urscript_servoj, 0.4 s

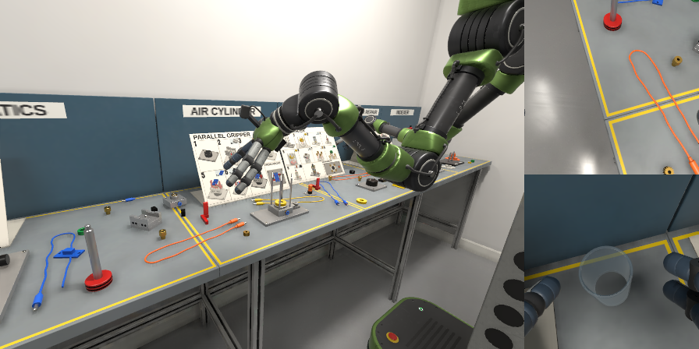R joints 4 29 73 41 -62 74, 804 -214 134, 68 -12 -73, -18 -98 0, 78, tips 0 -48 146, 12 47 147, -12 47 147. L joints 79 24 101 46 -88 79, 297 821 241, 24 65 -72, 94 -35 0, 126, tips 0 75 145, 12 -74 147, -12 -74 147. Torso joints 645. Base. Camera -148 1049 388, 79 -55 -29, -56 -83 3
servoj([0.0662, 0.5122, 1.2773, 0.7153, -1.0888, 1.2950]) # right
rq_move(98) # right
set_thumb([0.000, -0.048, 0.146]) # right
set_index([0.012, 0.047, 0.147]) # right
set_middle([-0.012, 0.047, 0.147]) # right
servoj([1.3760, 0.4114, 1.7651, 0.8033, -1.5374, 1.3712]) # left
rq_move(0) # left
set_thumb([0.000, 0.075, 0.145]) # left
set_index([0.012, -0.074, 0.147]) # left
set_middle([-0.012, -0.074, 0.147]) # left
set_torso([0.645])
set_base([0.000, 0.000, 0.0000])

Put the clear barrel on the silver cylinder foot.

servoj([0.0545, 0.5462, 1.1513, 0.7389, -1.0246, 1.2317]) # right
rq_move(97) # right
servoj([1.3749, 0.4118, 1.7641, 0.8019, -1.5368, 1.3711]) # left
